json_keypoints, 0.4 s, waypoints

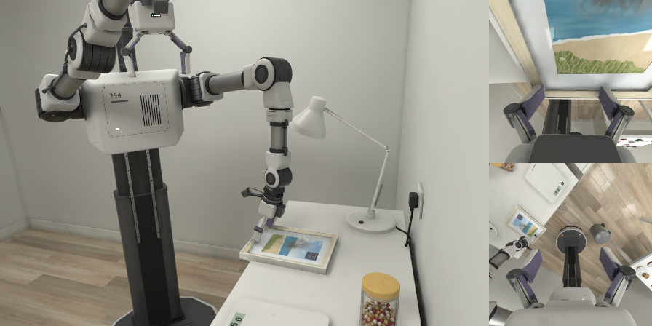R 649 -9 1417, 0 0 -100, 0 -100 0, 96. L 421 321 877, -23 -16 -96, 62 -78 -2, 95. Camera 1375 -152 1435, -88 39 -28, 41 91 -5
{"right": {"points": [648.9, -9.0, 1537.1, 648.6, 48.8, 1417.0, 648.5, -67.2, 1417.2]}, "left": {"points": [448.5, 340.5, 991.8, 456.3, 275.4, 875.9, 384.8, 366.0, 877.6]}}

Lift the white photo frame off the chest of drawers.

{"right": {"points": [648.6, -8.6, 1537.2, 648.2, 49.1, 1417.1, 648.2, -66.9, 1417.3]}, "left": {"points": [407.5, 359.2, 990.6, 393.9, 288.3, 878.8, 341.5, 390.8, 879.4]}}
